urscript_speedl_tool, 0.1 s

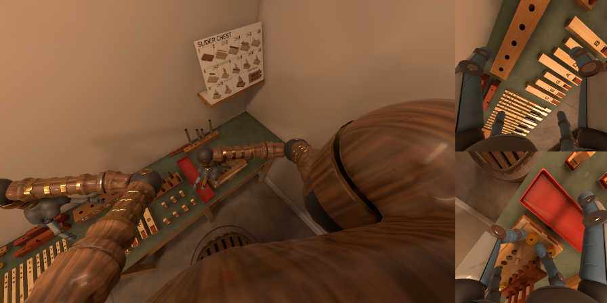R -88 865 379, 6 100 4, -54 0 84, 29, tips 0 -25 178, 124 0 173, 2 23 178, -123 0 173. L -702 736 152, 0 100 0, 91 0 42, 195, tips 0 110 179, 110 0 179, 0 -110 179, -110 0 179. Base. Head -25 56. Camera 1716, 0 83 55, 100 0 0

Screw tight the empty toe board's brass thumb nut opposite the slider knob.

speedl(in_tool([0.000, 0.000, 0.000, -0.05, 0.00, -0.70]), a=5) # right
rq_move(212) # right
set_thumb([0.000, 0.000, 0.000]) # right
set_index([0.033, 0.000, -0.024]) # right
set_middle([-0.006, 0.013, 0.001]) # right
set_ring([-0.047, 0.000, -0.035]) # right
speedl(in_tool([0.000, 0.000, 0.000, 0.00, 0.00, 0.00]), a=5) # left
rq_move(0) # left
set_thumb([0.000, 0.000, 0.000]) # left
set_index([0.000, 0.000, 0.000]) # left
set_middle([0.000, 0.000, 0.000]) # left
set_ring([0.000, 0.000, 0.000]) # left
set_base([0.000, 0.000, 0.00])
set_head([0.00, 0.00])
